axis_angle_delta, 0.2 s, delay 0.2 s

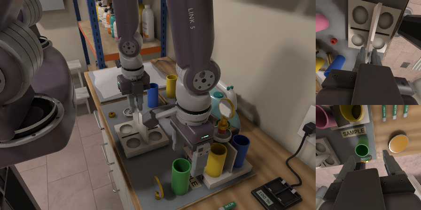R 355 -259 1048, 0 1 -100, 0 -100 -1, 75. L 331 38 1006, 0 0 -100, -100 0 0, 18. Base. Camera 152 -543 1439, 34 74 -58, 91 -42 -1

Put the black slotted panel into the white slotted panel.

left position: 1.0 0.4 3.6; rotation: -0.04 -0.99 -0.11 0.1; gripper: 2.1
base: 0.0 0.0 0.0
